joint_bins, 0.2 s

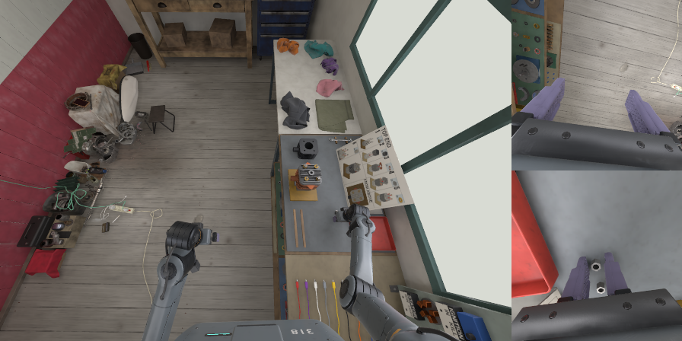R joints 1 7 31 62 -13 -66 -17, 340 -467 24, 0 0 -100, 3 100 0, 26. L joints -29 7 -11 135 1 -105 12, 251 200 288, 0 0 -100, 0 100 0, 94. Torso joints 778. Base. Head -2 66. Camera 219 -2 1008, 40 -1 -92, -3 -100 0

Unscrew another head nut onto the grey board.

126 120 134 144 137 116 141 71 128 128 128 128 128 128 128 255 128 128 128 128 128 128
